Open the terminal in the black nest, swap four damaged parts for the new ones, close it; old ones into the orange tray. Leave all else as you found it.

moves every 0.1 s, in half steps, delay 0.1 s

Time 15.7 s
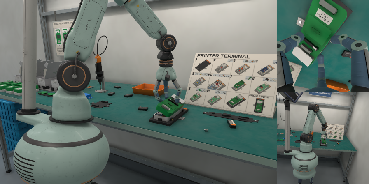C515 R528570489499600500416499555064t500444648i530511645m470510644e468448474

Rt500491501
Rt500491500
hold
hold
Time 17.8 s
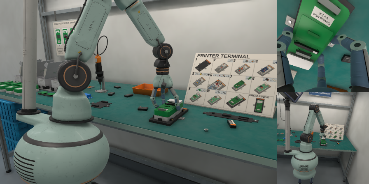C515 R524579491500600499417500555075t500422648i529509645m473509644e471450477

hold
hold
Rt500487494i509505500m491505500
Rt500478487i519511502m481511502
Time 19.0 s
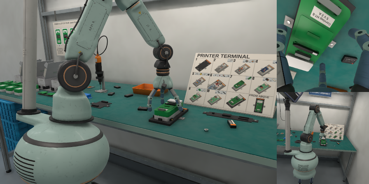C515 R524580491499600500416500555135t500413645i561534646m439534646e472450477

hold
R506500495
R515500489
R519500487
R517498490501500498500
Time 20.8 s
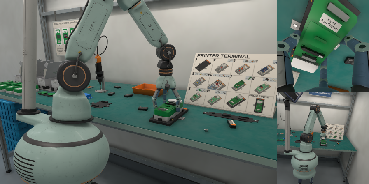C515 R528580489500600500416499555081t500440650i536524647m464524648e474451476

Rt500521497i488477494m512479494
hold
Rt500523497i501496499m499497499
Rt500531495i501494498m499495498
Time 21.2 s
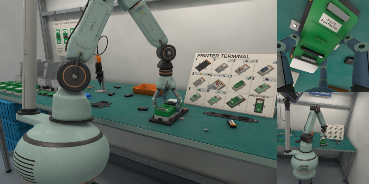C515 R527580489499600501416499555080t500441648i536523647m465523647e474451476

R507494497t500533496i501491498m499492498
R503492500498500499500t500530496i499484497m499484497
R499490502i496479497m502480497
R499490502i492476497m505478498
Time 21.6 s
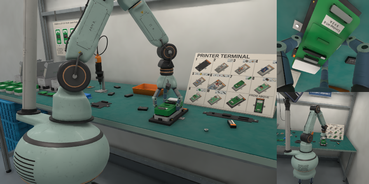C515 R528579489500600500416500555081t500447648i537528646m464528646e474451476

R500484500
R501474498
R503468500
R506468499500500497500
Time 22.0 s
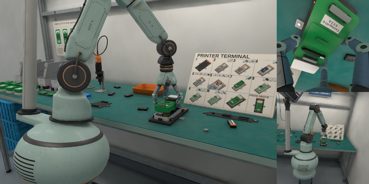C515 R528575489500600500416500555080t500445648i536526646m464526646e471449475

R504480498
hold
hold
hold
R498500513
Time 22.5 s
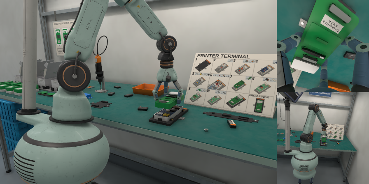C515 R529572488501600500417501555080t500445648i536526646m464526646e468448474

R495500528
R491500550
R486500571
R483500589502500501500
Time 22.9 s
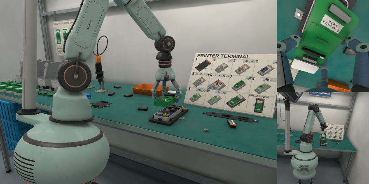C515 R528572497501600499417501555080t500445648i536526646m464526646e468448476

R481500602
R481502607502500501500
R479506608
R482518605
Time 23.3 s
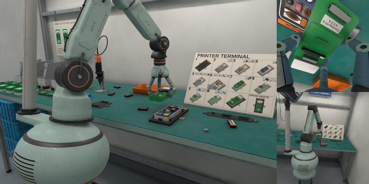C515 R523572519501600499416501555080t500445648i536526646m464526646e469451483

R482532598503500502500
R487546574
R492556546
R497548522
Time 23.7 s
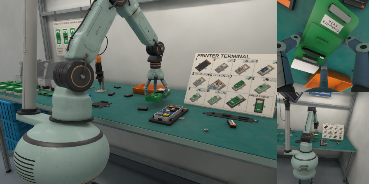C515 R520580537500600500416500555080t500445648i536526646m464526646e473457493

R500534507
R500522500
R500514500
hold
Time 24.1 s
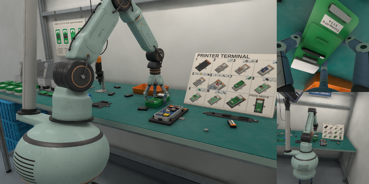C515 R519587539499600501417499555080t500445648i536526646m464526646e476462498

hold
R500502500t500523498i500496500m501496500
Rt500508500i500498500m500499500
Rt500499500i501500500m499500500
R498502499t500496500i503500500m497500500
Rt500494500i504501500m495500500
Rt500491499i515504500m485504500
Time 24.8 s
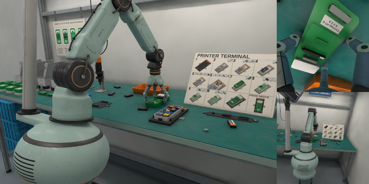C515 R519588539499600501416499555085t500442648i537529646m462528646e477462498

Rt500494499i517504500m483504500
Rt500500499i511501500m487502500
Rt500505500i503499500m496499500
Rt500505500i499498500m501498500
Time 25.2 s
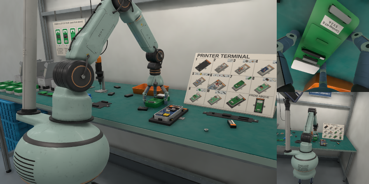C515 R519588539499600501416499555108t500437647i552531647m447531647e477462498

hold
Rm502499500
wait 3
R500494500
R500488500
R500476500
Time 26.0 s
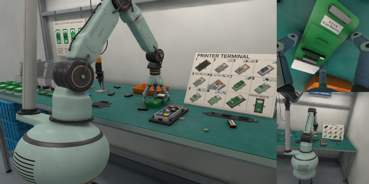C515 R519587539499600501416499555103t500441647i551530647m449530647e477462498

R500464500
R500446500
R500438500
R500446500
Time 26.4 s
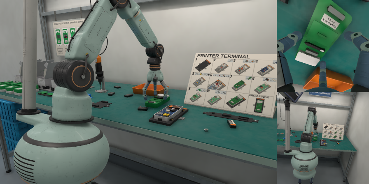C515 R519579539500600501416499555103t500441647i551530647m449529647e473458494

R500464500
R502482501
hold
hold
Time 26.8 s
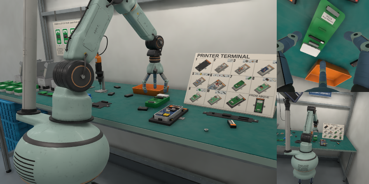C515 R519571539500600501416499555103t500441647i551530647m449529647e470455491

hold
R502502487t500505500i495497500m505497500
R505502472t500511500i490494500m510494500
R506500460i490494500m510494500
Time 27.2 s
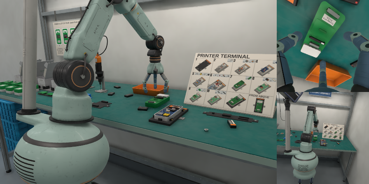C515 R520571537499600501416499555098t500443647i549529647m451528647e470455491

R506500453t500508500i490494499m510494499
R509502450t500505500i490494494m510494494
R509502450t500505499i490494490m510494490
R509502450t500510492i489493487m511494487
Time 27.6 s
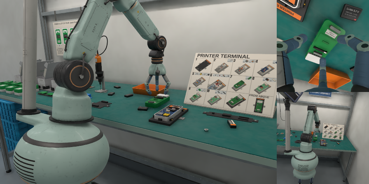C515 R522571527499600501416499555070t500453647i536521643m464520644e470453487

R509502450t500512488i490494491m510495491
R509502450t500512487i490494495m510495495
R510502451497500500500t500510493i491495499m509495499
R509502450t500507497i495497500m505497500
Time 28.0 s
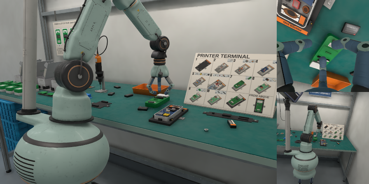C515 R524572516499600501416499555042t500467634i523514633m476514633e469451483

R509502450t500506499i496497500m504497500
R509502450t500506500i497498500m503498500
R509502450t500506500
R509504450t500504499i497499498m503499498
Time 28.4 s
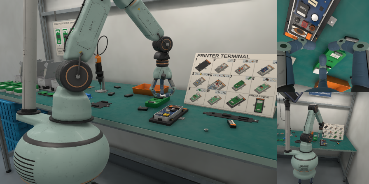C515 R526572505499600500417499555029t500475633i518510633m482511633e469450479

R509504450t500508496i491495494m509495494
R509504453t500501499i497499499m503498499
R508506451t500504498i494496497m507496497
R509510450t500498502i505503503m495502503
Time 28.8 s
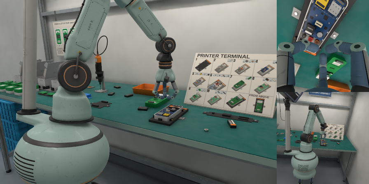C515 R528573494499600500417499555016t500481631i513507630m487508630e470449476

R509514453
R507518466
R505518476
R502512487
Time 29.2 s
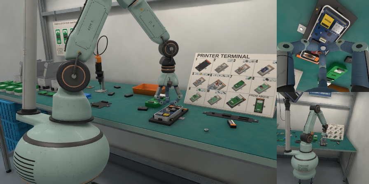C515 R529577485499600500417499555023t500480632i517510632m483509632e472449474

R500504497498500499500
hold
R500498500
R500502500
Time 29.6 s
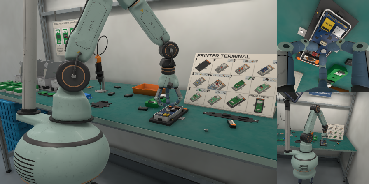C515 R530578484499600500417500555024t500480632i517510632m483509632e473450474

R500514500
R500526500
R503526500
R500522500
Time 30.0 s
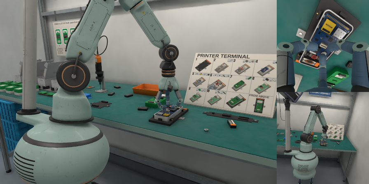C515 R530581484499600499417500555024t500480632i517510632m483509632e475451475

R500516500501500498500
R500512500
hold
hold
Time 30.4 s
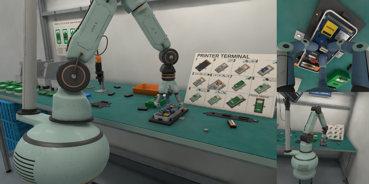C515 R530585484500600500417500555024t500480632i517510632m483509632e478453476

hold
Rt500506500i496498500m504498500
hold
Ri496498500m504498500
Rt500504500i496498500m504498500
Rt500504500i496498500m504498500
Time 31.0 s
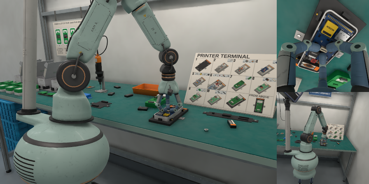C515 R530584484500600500416500555016t500485632i514508632m486508632e478453476

Rt500504500i496497500m504498500
Rt500504500i496497500m504498500
Rt500501499i497499498m503499498
Rt500503497i494497495m507497495
Rt500506495i490495491m510494491
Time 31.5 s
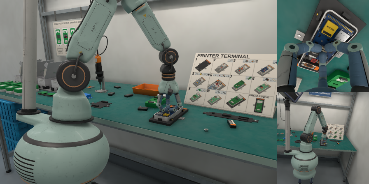C515 R530584484500600500416500555009t500489632i512506633m488506633e478452476

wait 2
Ri489497492
hold
Ri489498493
hold
R500498500
R500494500
R500490500
R500488500
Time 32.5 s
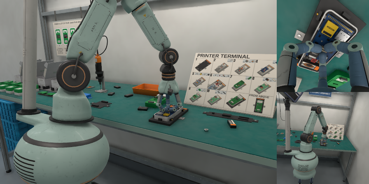C515 R530584484500600500416500555009t500489632i512505632m488506633e478452476

R498484499
R498478499
R499472502t500505497i488499493
R500468503
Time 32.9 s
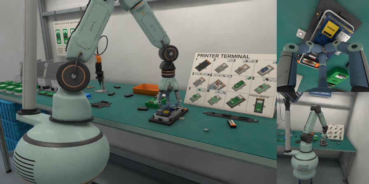C515 R530580484500600500416500555009t500489632i512505632m488506633e475451475

R500476500
hold
R500498500
hold
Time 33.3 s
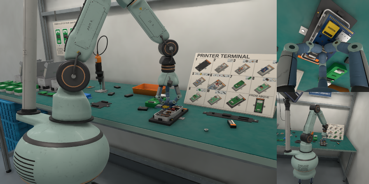C515 R530575484500600500417500555009t500489632i511506632m488506633e472449474

hold
R515500496
R533500492
R556502483500498500500
R578502477
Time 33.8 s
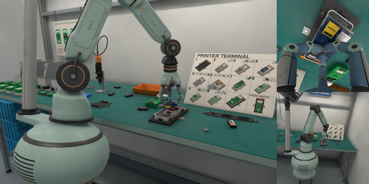C515 R533575483500600500417500555009t500489632i511506632m488506633e474450474

R597508471501498498500t500504498i488500493m511494491
R602520470
R582542475501498498500
R559560483
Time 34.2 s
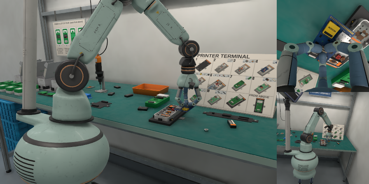C515 R553577477500600501416499554009t500490632i511506632m488506633e488458472

R530558492500498497500
R510542497
R500526500
R500516500
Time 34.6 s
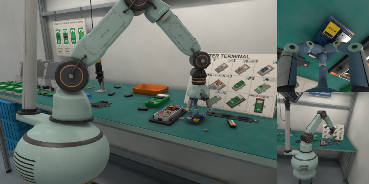C515 R561589475500600501415500552009t500490632i511506632m488506633e498466472

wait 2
Rt500502499i492498495m509495493
Rt500501500i497500499m503498498
Rt500499500i501501500m499501500
Rt500497500i503502500m497502500
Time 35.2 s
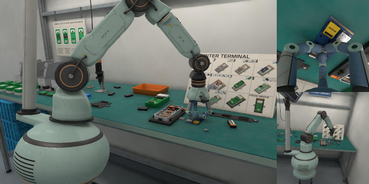C515 R561591475501600501415500552009t500490632i511506632m488507633e499467472

Rt500494500i505503500m495503500
R500502500t500491500i506503500m494504500
Rm497502500
hold
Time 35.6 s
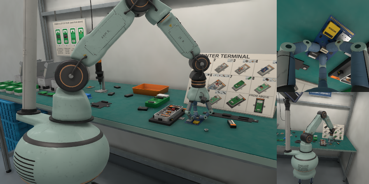C515 R561591475501600501415500553021t500483632i516509632m483510633e499467472

hold
Rt500500501
hold
R500494500
R499486502
R494468501500502500500
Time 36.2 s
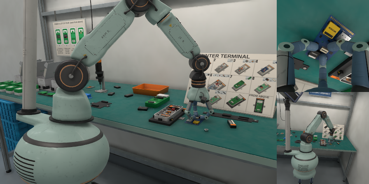C515 R561591475501600501415500552024t500480633i518510632m482510633e499467472

R486454500499506502500
R457444499495518504500
R426442501491532506500
R397460503488542506500
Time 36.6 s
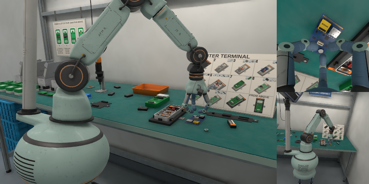C515 R556582475500600499419500558024t500480633i518510632m482510633e492461472

R383484503485548507500
R388502502485546507500
R404512500485542507500
R431520500489530505500
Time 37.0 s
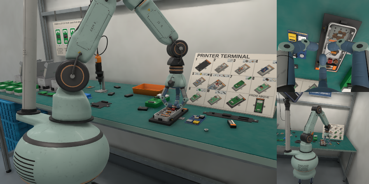C515 R533577475495599490442505581024t500480633i518510632m482510633e477451473

R460522501493516503500
R483514500
hold
R500502500
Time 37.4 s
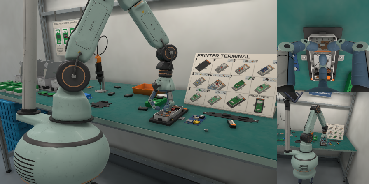C515 R523580474491599486455509589024t500480633i518510632m482510633e475451475

hold
R500502500t500505500i496498500m505497500
R500514500499502502500
R503526500t500500499i499500500m501500499
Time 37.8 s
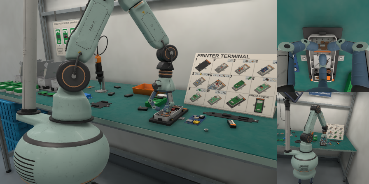C515 R523581474491599486455509589023t500481633i517509632m483510633e475451475

R503526500t500502498i496498498m503498497
R500520500t500499500i500501500m501500500
R499514502t500503499i497498499m504498499
R500512500t500504499i496497498m505497498
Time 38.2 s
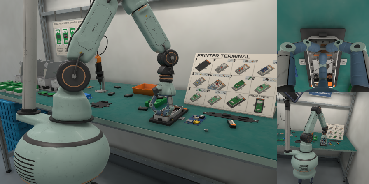C515 R523586474490598485455509589015t500484632i513508632m487508631e479453476

Rt500505497i494496496m507496496
Rt500499501i500500501m498501501
Ri502502503m496502503
Rt500497502i503502503m495503503
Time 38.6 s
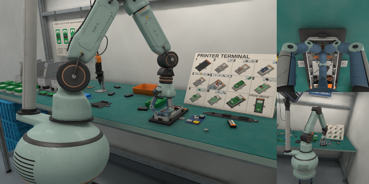C515 R523587474490598485455509589008t500487631i511506630m491505630e480454476

Rt500503502i498499503m503499502
Rt500504501i497499501
Rt500505500m504498500
Rt500499500i501501500m505497500
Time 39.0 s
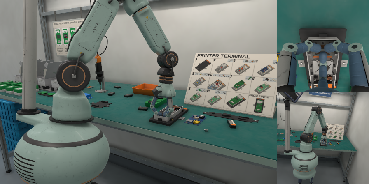C515 R523587474490598485455509589008t500488633i511506633m490506633e480454476

Rt500502499i498498499m502498498
Rt500504498i495497497m505497496
Rt500505497
hold
hold
Rt500504498i495497497
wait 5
R500498500
R500494500
R500490500m506497496
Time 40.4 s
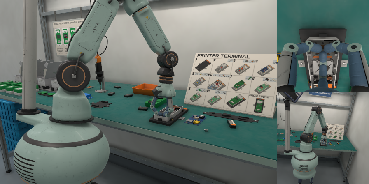C515 R523587474490598485455509589007t500488633i510506633m491506633e480454476

R500484500m506496495
R500472500
R500462500
R500458500500498500500
